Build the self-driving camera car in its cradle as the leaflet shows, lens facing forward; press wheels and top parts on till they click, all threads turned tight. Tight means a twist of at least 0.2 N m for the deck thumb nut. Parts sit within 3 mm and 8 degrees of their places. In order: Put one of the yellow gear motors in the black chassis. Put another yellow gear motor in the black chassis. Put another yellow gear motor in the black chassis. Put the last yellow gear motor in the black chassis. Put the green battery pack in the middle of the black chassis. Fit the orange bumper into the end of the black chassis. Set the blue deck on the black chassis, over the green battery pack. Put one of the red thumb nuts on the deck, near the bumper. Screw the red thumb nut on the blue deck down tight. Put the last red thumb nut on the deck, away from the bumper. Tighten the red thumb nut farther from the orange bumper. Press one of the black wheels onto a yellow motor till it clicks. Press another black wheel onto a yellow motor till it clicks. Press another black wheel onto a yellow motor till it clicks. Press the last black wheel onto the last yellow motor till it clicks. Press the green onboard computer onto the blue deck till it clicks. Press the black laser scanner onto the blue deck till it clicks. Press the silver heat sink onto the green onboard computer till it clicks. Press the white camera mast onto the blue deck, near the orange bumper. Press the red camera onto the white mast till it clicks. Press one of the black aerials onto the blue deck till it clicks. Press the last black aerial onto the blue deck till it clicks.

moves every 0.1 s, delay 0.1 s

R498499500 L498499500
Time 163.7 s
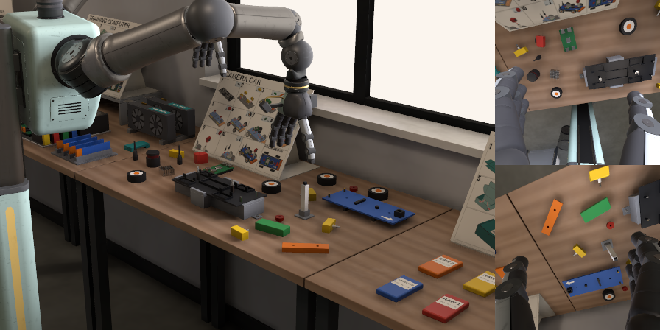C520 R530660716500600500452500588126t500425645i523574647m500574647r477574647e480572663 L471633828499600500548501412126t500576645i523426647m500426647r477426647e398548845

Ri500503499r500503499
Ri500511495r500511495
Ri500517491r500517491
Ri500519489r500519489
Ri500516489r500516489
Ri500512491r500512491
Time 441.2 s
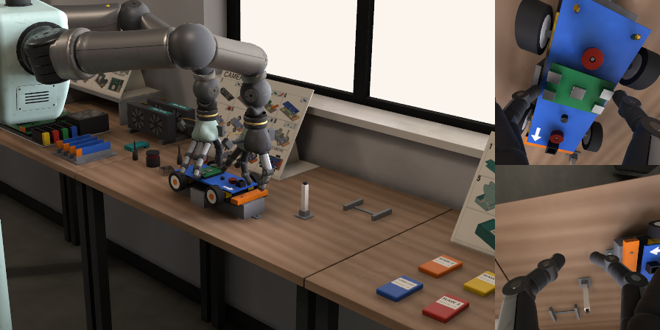C520 R505683720500600500437500578032t500475645i523603629m500524647r477603629e470586660 L470698785500600500548500588091t500555645i523397629m500446647r477398629e414595824

L499500500500501500500t500498500m500505500
L499499500500500500500t500497500m500501500
Lt500496500m500499500
Lt500501500m500501500
Lt500487500i500503502m500523499r500501502
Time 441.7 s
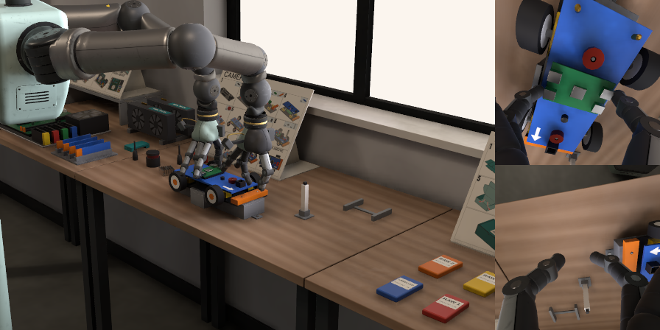C520 R505683720500600500437500578032t500475645i523603629m500524647r477603629e470586660 L470698785500600500548500588087t500553645i523397629m500449647r477398629e414595824

Lt500473498i500506505m500544492r500503503
Lt500462493i500506505m500556482r500506505
Li500506505r500506505
L499498501t500461492i500506505m500556481r500506505
L499497501i500507505r500506505
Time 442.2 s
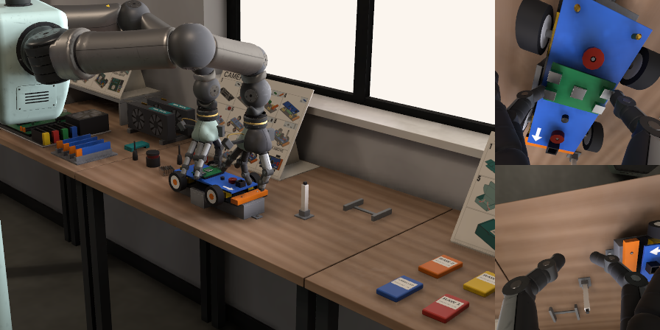C520 R505683720500600500437500578032t500475645i523603629m500524647r477603629e470586660 L470698785500600500549500587080t500551645i523405635m500453647r477403634e414595824

Lt500462493i500507504r500507505
Li500507504r500507504
Li500507504r500506504
Li500507504r500507504
Lt500471496i500504502m500544489r500505503
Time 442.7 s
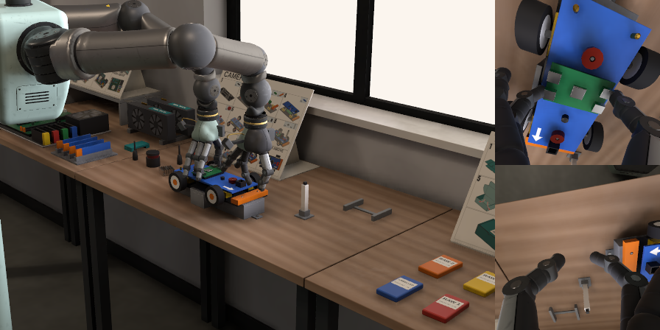C520 R505683720500600500437500578032t500475645i523603629m500524647r477603629e470586660 L470698785500600500549500587080t500550645i523415642m500452647r477412641e414595824

Lt500490500i500499499m500516499r500500499
Lt500501500i500495497m500500501r500496497
L498498501m500500501
L498499500t500501500m500501500
L498500500t500501500m500501500
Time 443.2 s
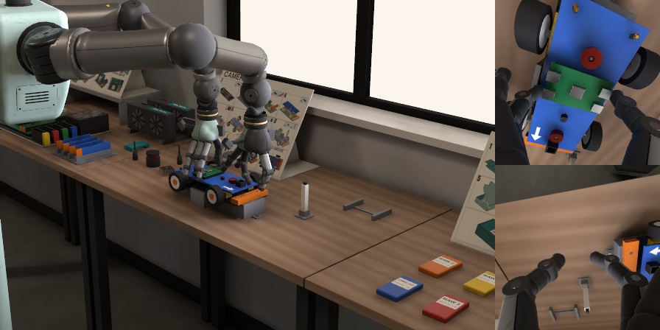C520 R505683720500600500437500578032t500475645i523603629m500524647r477603629e470585660 L470697785500600500548500588086t500552645i523414641m500449647r477412640e414595824

L498500500500501500500t500503500m500499500r500499500
L498493500t500507500i500495497m500495500r500495497
L498484500t500509500i500490494m500491500r500491494
L498479500t500506500i500489492m500494500r500490492
L498480500i500491493r500491493
L499487500m500500499r500494495
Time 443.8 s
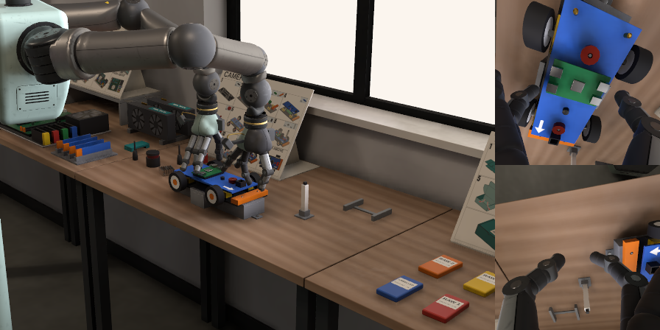C520 R505683720500600500437500578032t500475645i523603629m500524647r477603629e470586660 L470692785500600500549500587100t500560645i523403634m500442647r477404635e414592825

Lt500500499i500494495r500496497
Lt500500499
Lt500501500
R499497501 L497498502t500498500m500502500
R503489505 L491493510500499500500t500495500m500506500
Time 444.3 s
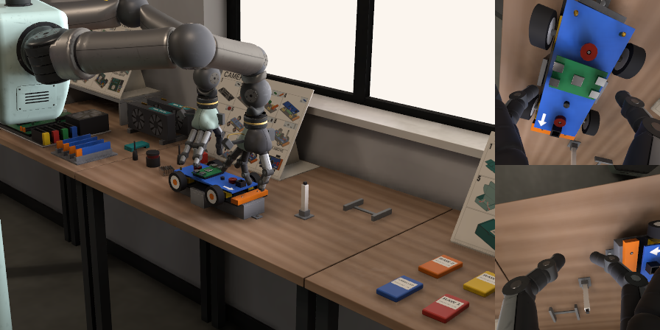C520 R505683720500600500437500578032t500475645i523603629m500524647r477603629e470586660 L470689785500600500549500587100t500560644i523398630m500442646r477397629e413590825

R509483510 L485489520500498500500t500491500m500509500
R519490520500498499500 L477494532500497500500t500489500m500511500e484491532
R528503530500497500500 L471503541500496500500m500511500
R534512534500497500500 L468508546500496500500t500493500m500506500
R535515534500497499500 L468509545499496500500t500494500m500505500
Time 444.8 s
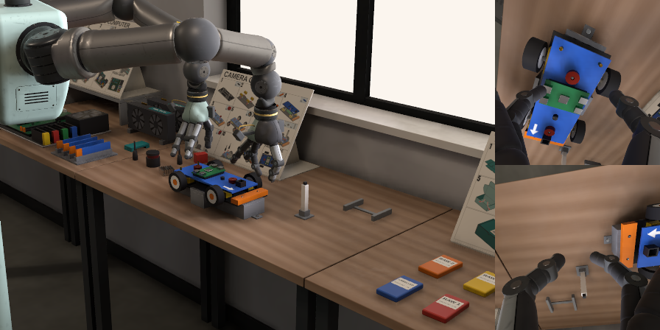C520 R513680728500600500435500576032t500475645i523603629m500524647r477603629e473584671 L461687797500600501545499589079t500550645i523398629m500454646r477398629e406587839

R533516531500497499500 L468509544500496500500t500494500m500504500
R532516530500497499500 L468509543500496500500t500500501m500508500
R530517528 L467509543500496501500t500489500i500502502m500525496r500504504e468502532
R526517525500498499500e491525569 L467510545500496501500t500501500i500500499m500500501r500500499e467501528
R516517516e490523550 L469510545500497500500t500498500m500493501r500499499
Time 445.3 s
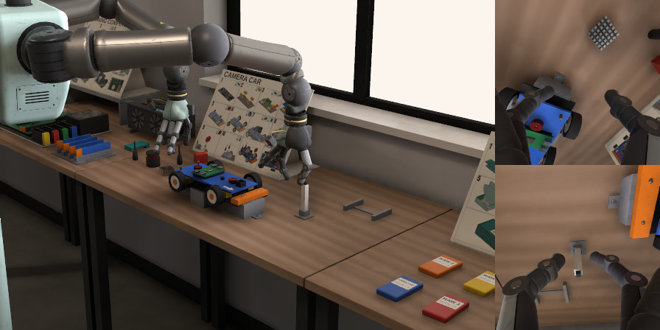C520 R532690745499600500432499573032t500475645i523603629m500524647r477603629e475593703 L443692822500600500538500593060t500544645i523398630m500467646r477398630e388589860

R507516508e492522530 L468509545500496500500t500497500i500498498m500492502
R501509501 L469508542501496500500t500499500i500498498m500495500
L469509540501496500500
L472510537500497500500
L476512533500497500500
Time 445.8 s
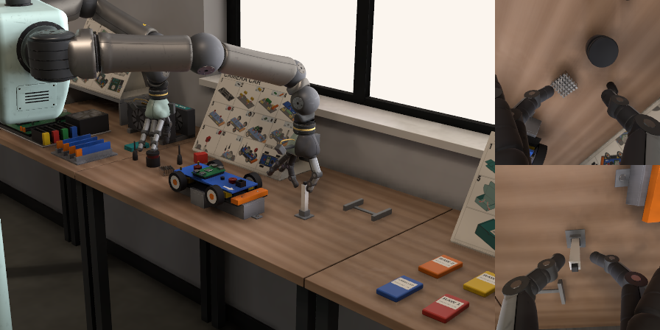C520 R537696750500600500431500572032t500475645i523603629m500524647r477603629e472601717 L427698845500600500531500595062t500541645i523401633m500461647r477397629e367591873

L484515523i500497498
L491516512
L496510504i500496496
R498499498500499500500
L499499499i500498498
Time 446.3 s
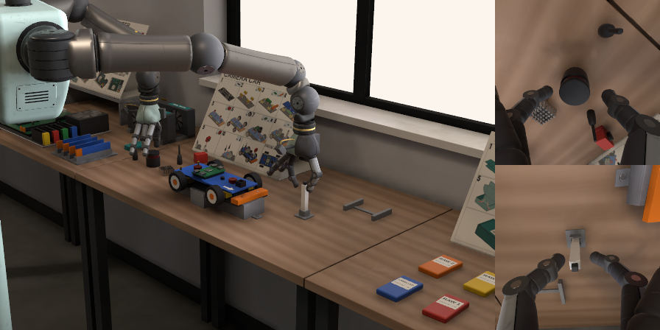C520 R537696750500600500431500572032t500475645i523603629m500524647r477603629e472601716 L419705856500600500528500596063t500541645i523399631m500460647r477397629e359595877

hold
hold
hold
R497500497 L500499498
R497500496 L501499497
